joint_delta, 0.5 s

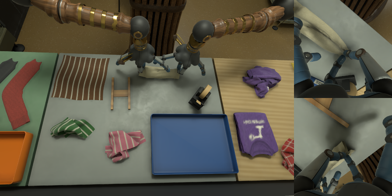R joints 53 61 -124 125 47 -78 -85, 413 -95 58, 1 9 -100, -98 18 1, 0, tips 0 1 171, 139 0 161, 0 19 178, -140 0 160. L joints 63 50 -122 125 42 -87 63, 412 109 56, 0 -8 -100, -98 18 -2, 0, tips 0 15 179, 140 0 161, 0 -1 168, -140 0 161. Torso joints 479. Base. Camera 890 -125 800, -37 7 -93, 1 100 7

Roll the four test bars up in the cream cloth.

R488514538482565495470500t500508494i501500499m500488494r500499500 L478502551483555474483500t500493496i500500500m500510492r499500500 B500500500
